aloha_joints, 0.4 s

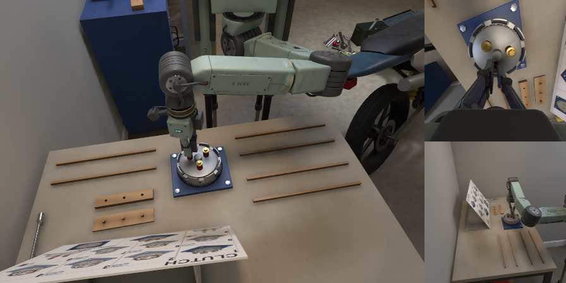R joints -39 102 73 114 72 100 18, 626 -143 99, 1 0 -100, 100 -9 1, 6. Torso joints 619. Base. Camera 1059 -28 661, -63 -7 -77, -7 100 -4
[-0.686, 1.783, 1.282, 1.989, 1.261, 1.737, 0.306, 0.05, 0.619, 0.000, 0.000, 0.000]

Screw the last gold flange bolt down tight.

[-0.688, 1.782, 1.317, 1.996, 1.269, 1.711, 0.749, 0.00, 0.618, 0.000, 0.000, 0.000]
